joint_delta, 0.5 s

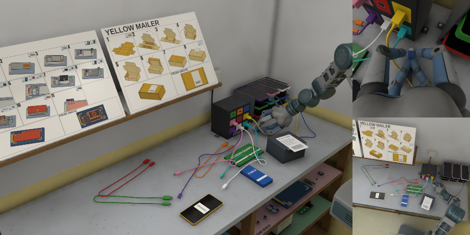R joints 27 -12 46 109 -34 -3 88, 708 -13 25, 53 44 -72, 5 -87 -49, 20, tips 0 -30 158, 30 0 158, 0 9 156, -9 0 156. Torso joints 578. Base. Camera -368 1014 854, 78 -41 -47, -47 -88 -1

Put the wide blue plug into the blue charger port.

R500501487504500507504485t500499500i501500500m499493496r506501497 B500500500
